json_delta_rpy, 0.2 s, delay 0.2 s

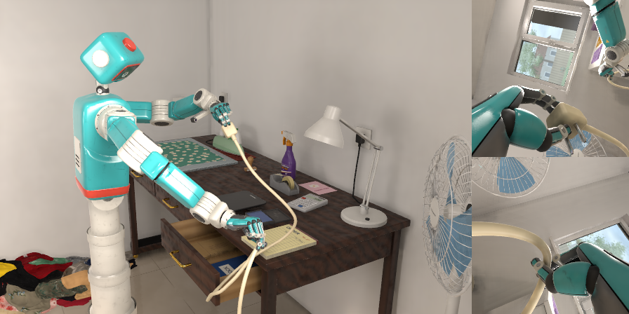R 209 -610 369, 14 -68 -72, 54 -56 63, 0, tips 28 31 77, 14 27 81, 3 22 80, -7 28 37, -14 28 33. L 321 -244 563, 18 -70 -69, 31 71 -63, 19, tips 11 -14 82, 17 -43 83, 6 -43 83, -6 -28 37, -14 -27 33. Camera -281 -1344 832, 48 83 -28, 87 -50 0

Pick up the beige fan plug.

{"right": {"position": {"x": -0.1, "y": 5.5, "z": -19.7}, "rotation": {"roll": 0.7, "pitch": 0.1, "yaw": -2.3}}, "left": {"position": {"x": 0.4, "y": -0.2, "z": -0.1}, "grip": 0.07}}
